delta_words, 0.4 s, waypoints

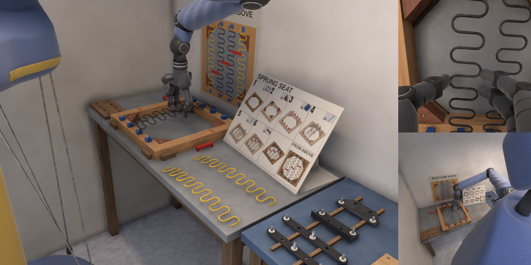R -75 600 1410, -1 100 1, -57 -2 82, 44, tips 0 -34 177, 15 33 178, -15 32 178. Base. Camera 696, 0 45 89, 100 0 0

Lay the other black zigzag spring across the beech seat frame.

R left 1 down 4 tipnear 1 ccw 1 close 15t500510498i500493499m500492498 B500500500
